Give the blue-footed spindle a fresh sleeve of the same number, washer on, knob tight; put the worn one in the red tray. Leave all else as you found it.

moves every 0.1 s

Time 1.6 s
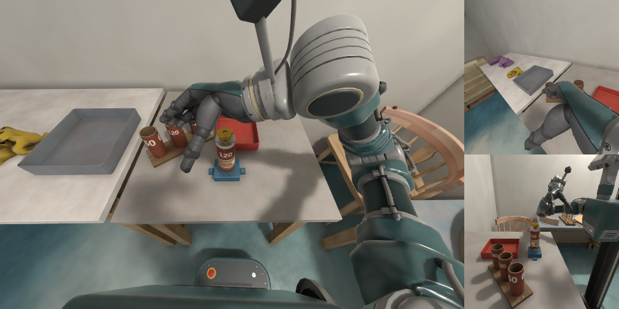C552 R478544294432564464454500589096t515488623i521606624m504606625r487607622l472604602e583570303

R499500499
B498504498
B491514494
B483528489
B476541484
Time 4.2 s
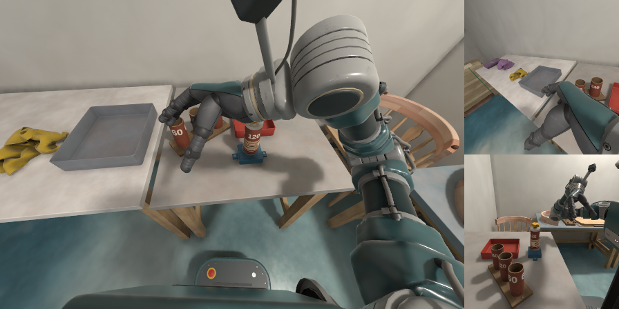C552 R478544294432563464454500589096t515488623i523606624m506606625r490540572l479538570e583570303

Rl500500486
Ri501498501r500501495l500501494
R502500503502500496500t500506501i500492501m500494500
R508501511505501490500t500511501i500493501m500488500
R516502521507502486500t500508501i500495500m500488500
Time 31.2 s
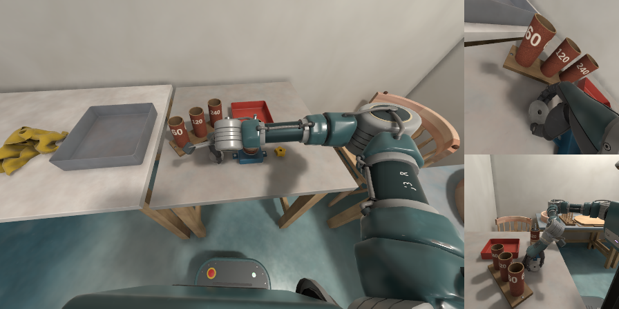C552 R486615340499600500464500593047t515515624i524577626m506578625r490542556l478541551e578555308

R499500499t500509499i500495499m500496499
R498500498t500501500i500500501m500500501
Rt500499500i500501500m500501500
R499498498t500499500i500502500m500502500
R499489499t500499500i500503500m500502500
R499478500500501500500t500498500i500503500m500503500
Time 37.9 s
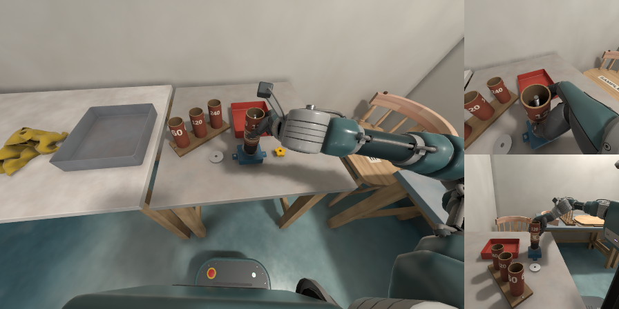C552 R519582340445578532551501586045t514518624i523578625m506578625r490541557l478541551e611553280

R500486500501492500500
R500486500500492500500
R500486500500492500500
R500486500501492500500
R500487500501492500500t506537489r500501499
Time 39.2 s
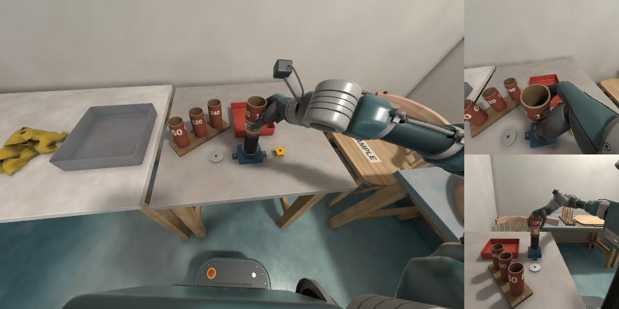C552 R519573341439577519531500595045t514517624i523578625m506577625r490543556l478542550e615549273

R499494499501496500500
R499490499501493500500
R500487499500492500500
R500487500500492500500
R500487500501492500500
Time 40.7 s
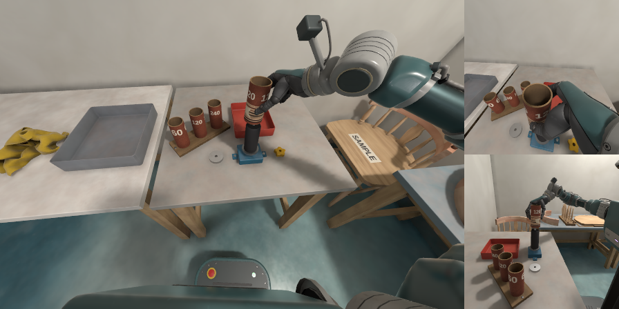C552 R519560341436577501502500600045t517517624i524578625m506577625r490543556l478542550e616545271

hold
hold
R498490499
R498480501
R499474509500501500500
R501476519500502500500
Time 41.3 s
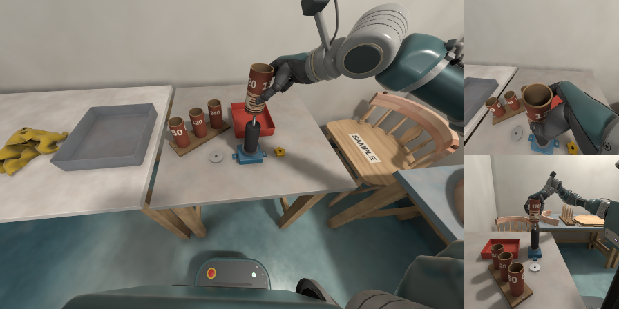C552 R520551344436577502503500600045t517517624i524578625m506577625r490543556l478542550e615543273

R502485531500503499500
R503495541500504499500t501537488
R503500547500505499500e484495521
R503502548501505499500
R503505547501505499500
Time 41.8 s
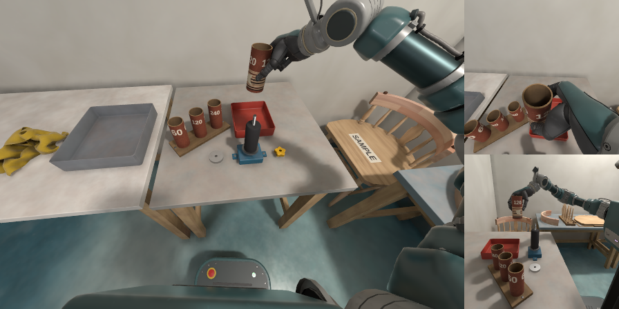C552 R522549368438578506510500600045t515517624i524578625m506577625r490543555l478542550e607540284

R504511546501505499500
R503520542501505498500
R502529536501505498500
R501538527501505499500e491513510
R501544518501505499500e496516505
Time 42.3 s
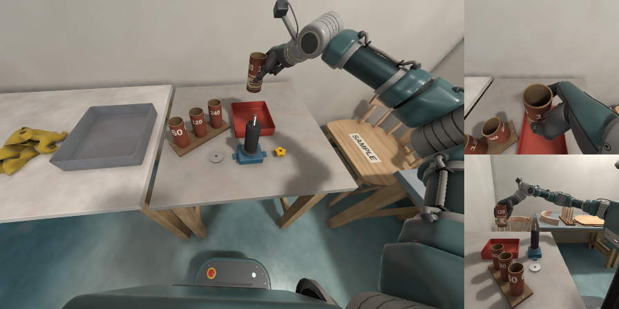C552 R524564388440579512518499598045t515517624i524578625m506577625r490543556l478542550e599544293

R501548509501505499500e500518501
R499550503501505499500
R499550500501505499500
R499548498501505499500
R498545497501505499500
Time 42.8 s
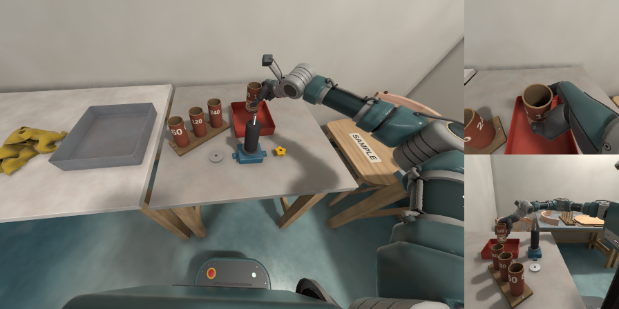C552 R524591390443580518527498596045t515517624i524578625m506577625r490543555l478542550e599555294

R498540498501505499500
R498530499500504499500e497511501
R499520499500503499500
R499512499
R499509498
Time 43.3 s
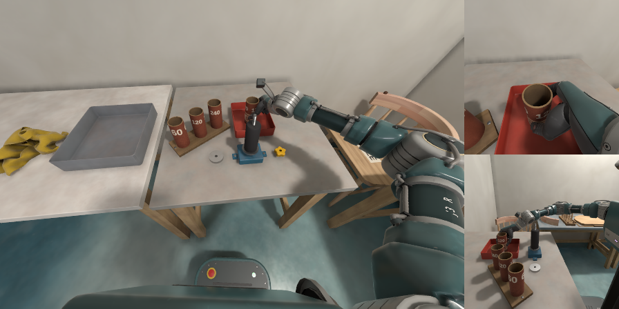C552 R524604390445581521532497595045t515517624i524578625m506577625r490543555l478542550e598562294

R500504499
hold
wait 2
R499502498t499519496i499490498m500490497
R498500498t499500500i500499500m500499500
Rt500499500i500501500m500501500
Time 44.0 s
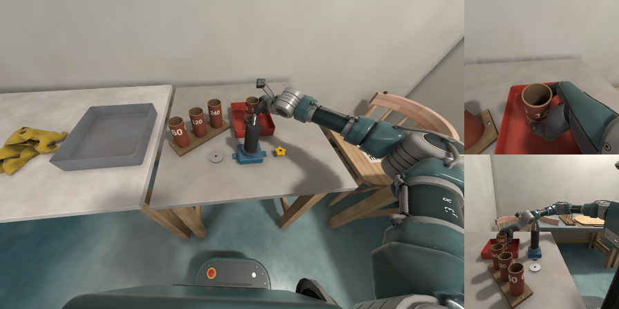C552 R524604390445581521532497595048t516515624i524579625m507578626r490543555l478542550e598562294

Rt500499500i500501500m500501500
Rt500499500i500502500m500502500
R499498499t500499500i500502500m500502500
R500489499t499492500i499508500m500508500r500499504l500499503
R499478499t499487500i499512500m500512500
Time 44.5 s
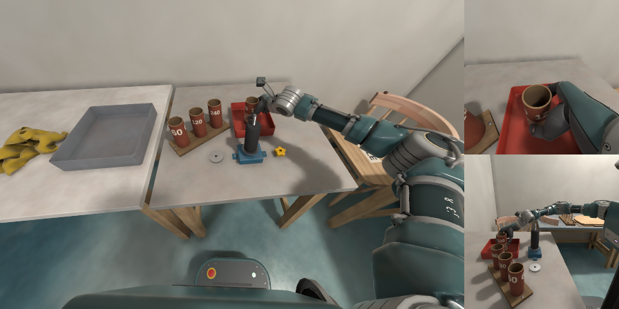C552 R524602390445581521533497595060t516510625i524586626m507584626r490542558l478541552e598561294

R499467499t499488500i499511500m500511500r500498507l501498506
R499461499i500505500r500499504l500499503
R497456499t500498500i500500499m500502500l501498503e500478502
R493456497i500499500r500500502l501499503
R479463491500504500500t500501500
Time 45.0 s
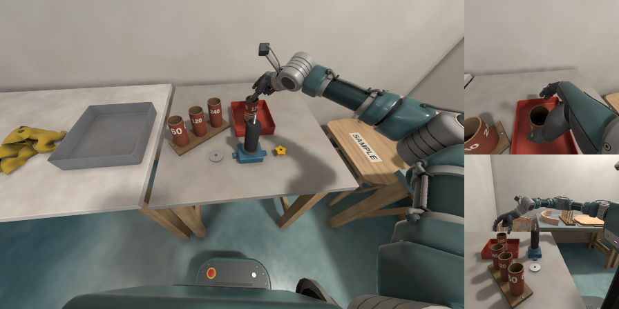C552 R522579389445581522533497594077t515501625i524592625m507593626r490541563l479539558e598551295

R465473485500508501500r500500502
R456486482501511501500r500500502l500500501
R453496480501512501500l500500501
R451500479500513501500e468496521
R452500479500513501500e462494522
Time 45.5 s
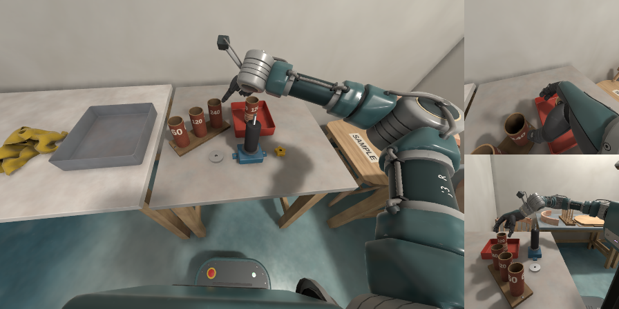C552 R501575381449580532551497586076t515501625i524592626m507593626r490541566l479539559e585548304

R454500480500513501500e460495520
R457501481500513502500e458499518
R463499484501513502500e458497515
R469499486501513501500
R471501487500513501500
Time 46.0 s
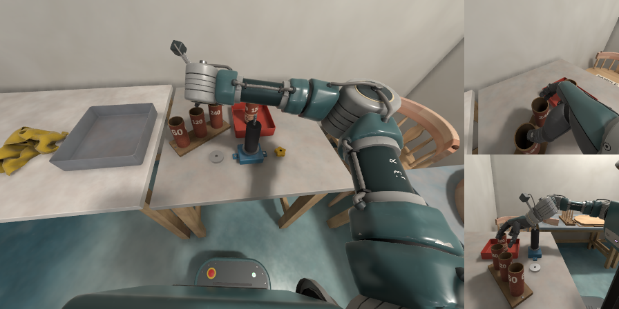C552 R480575372456578545570498571076t515501625i524592626m507593626r490541566l479539559e563546313

R472503488500513501500
R475505489501513501500
R479506490501512501500
R488504494500507501500
R496502497
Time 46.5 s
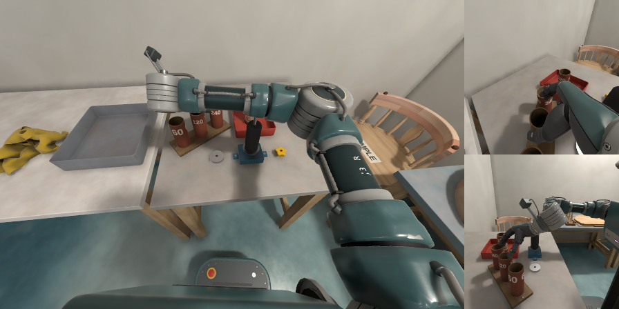C552 R469578368465577554584500554076t515501625i524592626m507593626r490541566l479539559e546548316

hold
R500500499
hold
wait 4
R500499500
hold
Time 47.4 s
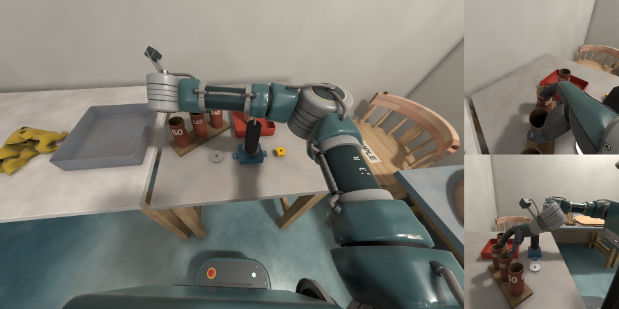C552 R469578368465577554584500555076t515501625i524592626m507593626r490541566l479539559e545548316

hold
hold
R499507499t500504500i500496500m500495500
R499515500e501505500
R499519500t500504500i500496500m500495500
R499518499t499504500i500496500m500495500
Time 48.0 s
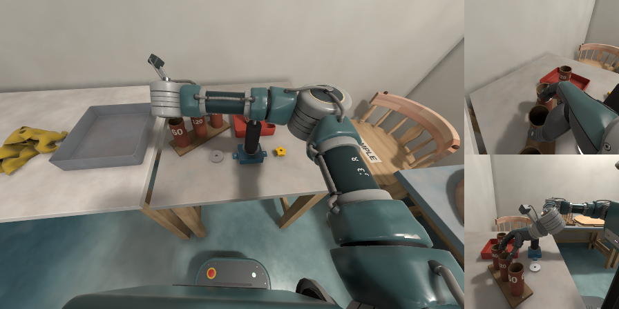C552 R469583368465577554584500555068t516505625i523589626m507588626r490541566l479539559e545549316

R499518498t499504500i500496500m500495500
R499515499t500504500i500496500m500495500
R500509499t500504500i500496500m500495500
Rt500504500i500496500m500495500
Rt500504500i500495500m500494500
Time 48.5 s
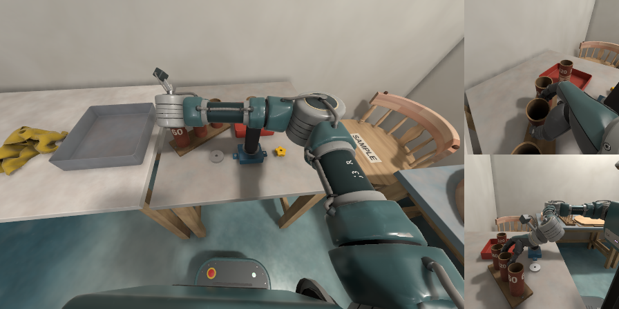C552 R469589368465577554584500555055t515511625i523582626m507580626r490541566l479539559e545554316

Rt500504500i500495500m500494500
Rt500504500i500495500m500494500
Rt500499500i500495500m500500499
Ri500495500
Rt500505500i500498500m500496499
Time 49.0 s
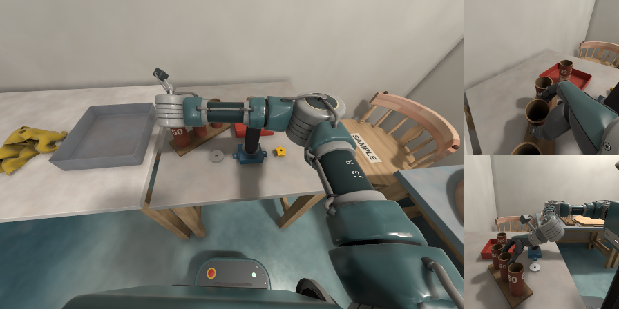C552 R469589368465577554584500555051t515510625i524575626m507577625r490541566l479539559e545553316

Rt501518498i500494499m500490498r500500498l500501498
Rt502529494i499489497m499486496r500500497l501500497
Rt502531493i499487497m499486496l501500497
Rt502531493i498485497m499484495r500500497l501500497
Rr500500497
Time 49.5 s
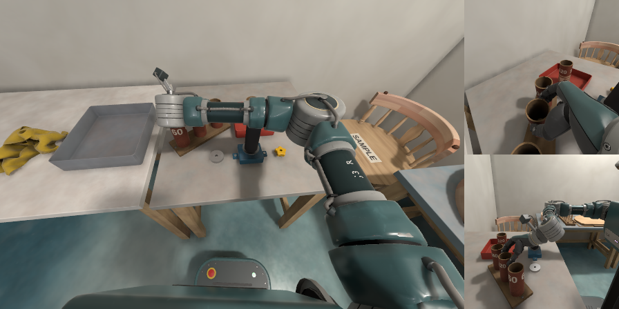C552 R469589368465577554584500555045t515515624i523575625m506575625r490541562l479539556e545553316

Rl500500498
Rr500500497l500500498
R499498499
R499490499r500501497l500501498
R499480499
R500472499500496500500
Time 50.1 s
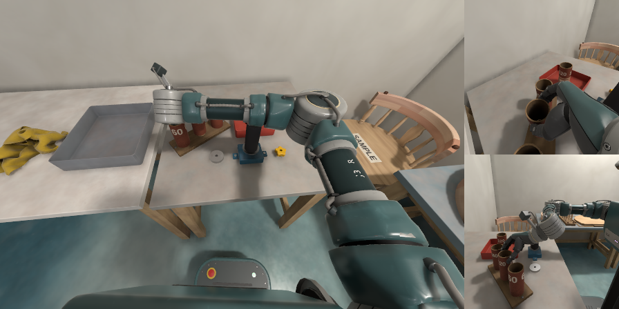C552 R469585368465577554584500555045t515514624i523575625m506574625r491541558l479540552e545552316

R500467500500492500500r499501499l500501499e512480499
R501459501500489500500e515475498
R501451500500486500500e518476497
R502448500500485500500r500501499l500501499e521476495
R503447499500485500500e519477494
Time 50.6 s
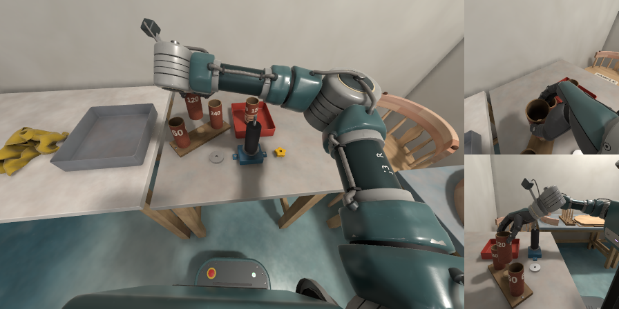C552 R469566368455577546572500570045t515514624i523575625m506574625r490542557l478541551e554540314

R508448496500485500500e522481493
R515451493500485501500e528483491
R526460487500485501500e538489488
R535470482501485500500e546497485
R541481478501485500500e553506481
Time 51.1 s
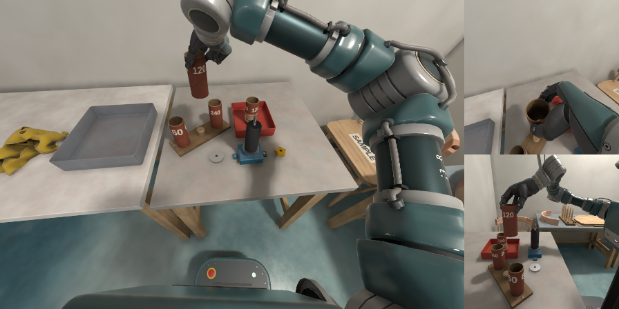C552 R480539363443577530547500588045t515514624i523575625m506574625r490543556l478542551e571532308

R544491477500485500500e553513478
R546498476499485500500e553516473
R545500476499484500500
R545500476500484500500
R544500476500485500500
